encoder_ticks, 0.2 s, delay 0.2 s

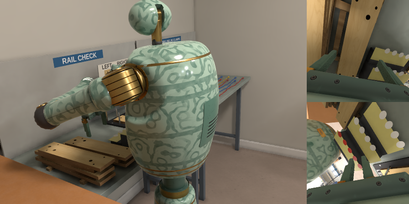R joints 78 56 -81 99 162 -122 27, 349 -242 210, -57 34 -75, 64 -38 -66, 20. L joints 72 14 -79 100 107 -112 120, 398 -15 152, 0 -12 -99, 1 -99 12, 110. Torso joints 408. Base. Camera -420 886 623, 47 -84 -29, -88 -47 -6
2934,2689,1122,3178,3894,661,2357,20,2868,2210,1145,3190,3268,776,3409,110,408,0,0,2048

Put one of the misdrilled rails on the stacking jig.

2971,2698,1065,3180,3908,677,2319,20,2885,2181,1131,3133,3283,751,3383,110,408,0,0,2048
